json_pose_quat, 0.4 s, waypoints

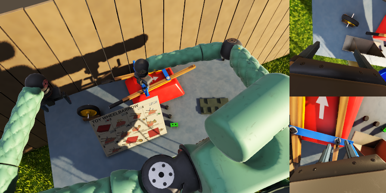R 704 112 182, 0 -1 -100, -88 -48 0, 42. L 628 602 403, 0 0 -100, 0 -100 0, 110. Base. Camera -5 283 1303, 49 -11 -87, -35 -93 -8
{"right": {"position": [0.704, 0.112, 0.182], "rotation": [0.001, 0.860, -0.511, 0.004], "gripper": 0.042}, "left": {"position": [0.628, 0.602, 0.403], "rotation": [0.000, 1.000, 0.000, -0.001], "gripper": 0.110}, "base": [0.000, 0.000, 0.000]}

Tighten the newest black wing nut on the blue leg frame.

{"right": {"position": [0.704, 0.112, 0.183], "rotation": [0.002, 0.997, -0.076, 0.000]}, "left": {"position": [0.628, 0.601, 0.403]}}
